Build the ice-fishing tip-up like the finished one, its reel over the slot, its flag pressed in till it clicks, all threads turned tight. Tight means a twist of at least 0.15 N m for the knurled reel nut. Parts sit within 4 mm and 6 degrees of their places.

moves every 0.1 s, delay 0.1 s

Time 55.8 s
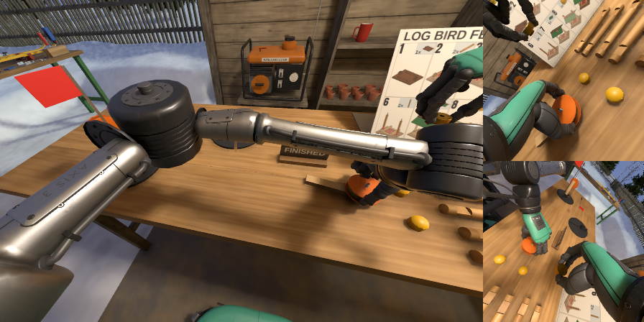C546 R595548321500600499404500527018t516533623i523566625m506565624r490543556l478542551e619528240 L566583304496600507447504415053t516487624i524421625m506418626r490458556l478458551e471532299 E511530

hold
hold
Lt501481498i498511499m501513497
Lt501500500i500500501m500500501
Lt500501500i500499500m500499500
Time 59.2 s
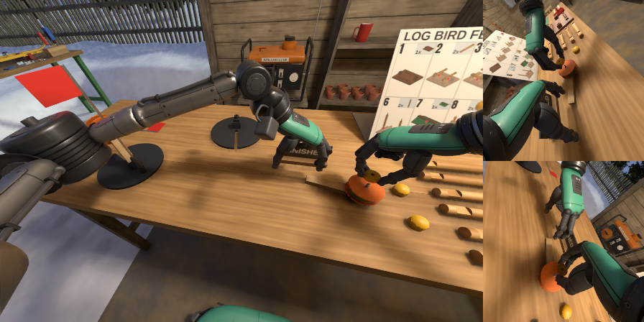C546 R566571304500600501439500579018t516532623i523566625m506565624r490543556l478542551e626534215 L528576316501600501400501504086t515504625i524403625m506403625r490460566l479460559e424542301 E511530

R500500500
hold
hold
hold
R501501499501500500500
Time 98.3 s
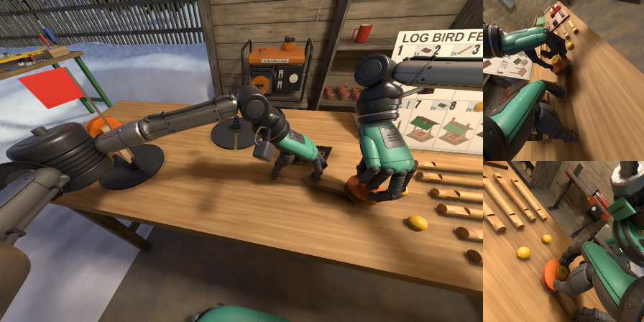C546 R566578305499600500513500401036t515521624i523573625m507572625r490540566l478539560e603518261 L528584315501600500400501505086t515504625i524403625m506403625r490460566l479460559e423546300 E511530

Rt500505500i500493500m500496500
Ri500495500m500496500
Rt500505500i500495500m500495500
Rt500504500i500495500m500496500
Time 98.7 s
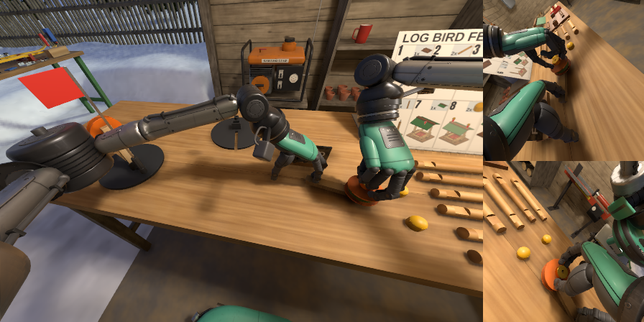C546 R566578304500600500513500401028t515525624i523568625m507569625r490540566l478539560e603517261 L528584315501600500400501505086t515504625i524403625m506403625r490460566l479460559e423546300 E511530

Rt500504500m500495500
Rt500503499i500499500m500499500
Rt502521493i499492497m499492496r500500498l501500498
R500500500500502500500t504537484i498484493m499484492r500500497
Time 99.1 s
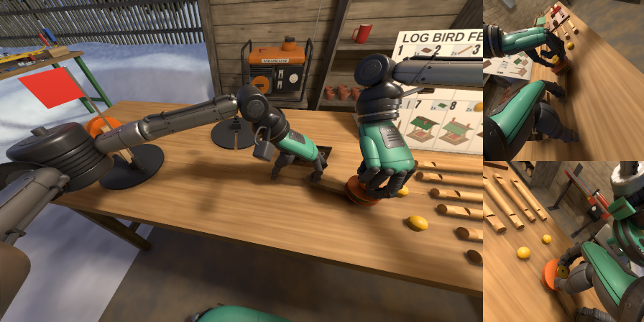C546 R566578305500600500513500401022t515527624i523564625m507565625r490540566l478539560e603517261 L528584315501600500400501505086t515504625i524403625m506403625r490460566l479460559e423546300 E511530

R500500500500521500500t505540480i497481492m499481490l501500497 Lm500503502
R500499500500543500500t505540480i497481492m499480490r500500497l501500497e513503488
R501499501500554499500t504538481r500500497
R500499501500556499500t504536483i498482493m499481491r500500497l501500498e523504473
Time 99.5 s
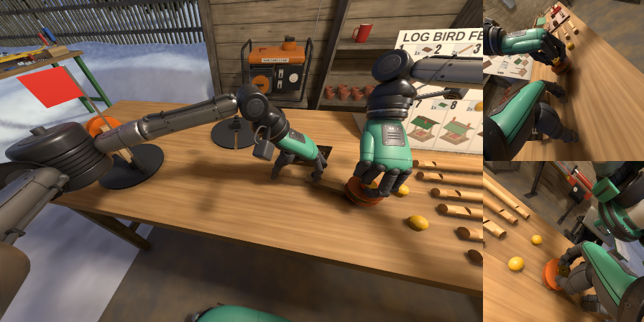C546 R566577304500600500472500404017t516531623i523562624m506564624r490540562l479539556e605518259 L528584315502600500400502505086t515504625i524403625m506403626r490460566l479460559e423546300 E511530

R500500500500556500500t503532486i498484494m499484493r500500497l500500498e525502467
R500500500501557500500t502527489i498487496m499486495l500500498 Lm499502500
R500500500500557499500t502523492i498490497m499488496r500501497l500500498e526506455
R500500501500556500500t501520493i498491497m500490496l500501498 L499504500
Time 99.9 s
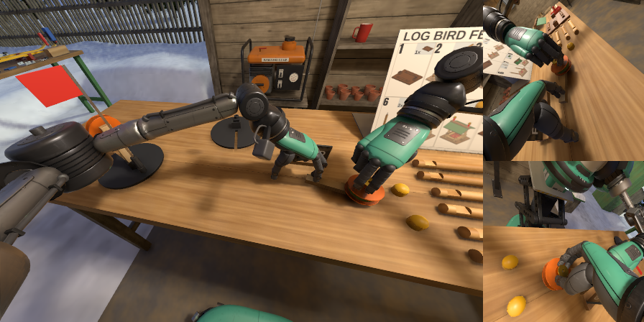C546 R566577304500600500410500456018t516531624i524562625m506564625r490540559l479539554e616519245 L528584315502600500400501505086t515504625i524403625m506403626r490460566l479460559e423546300 E511530

R500500501500556500500t501516495i499492498m500491497e519506452 Lm500502500
R500500500500556499500t501514496i499493498m500492497r499501499l500501499
R500501500500554499500t501516495m500491497l500501499 Lm500502501
R500501500500551500500t501518494i498492497m500490496r499501499 Lm500501501
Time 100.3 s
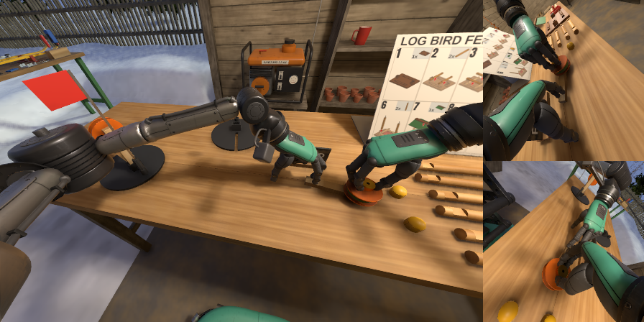C546 R567579305500600499411501545019t515530624i524562625m506565625r490541557l478540552e625525222 L528585316501600500400501505086t515504625i524403625m506403625r490460566l479460559e423546300 E511530

R500501500500549499500t502521493i498491497m500489495r500502499l500501499
R500501500500548499500t502523492i498490497m499488495
R501501500500548499500t503525491i498489496m499487494e501507493
R501501500500548499500
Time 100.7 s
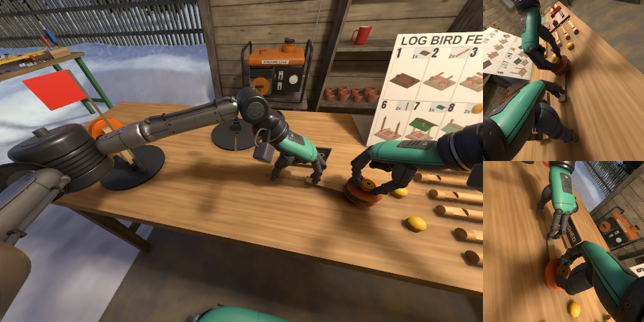C546 R566578305499600500453500588018t515530624i523562625m506564625r490543556l478541551e626528215 L528585316501600500400501505086t515504625i524403625m506403625r490460566l479460559e423546300 E511530

R502500501500536499500
R502500501500517499500t503526490i498488496m500486494
Rt502527490
R501500500499501499500 Lm500502500
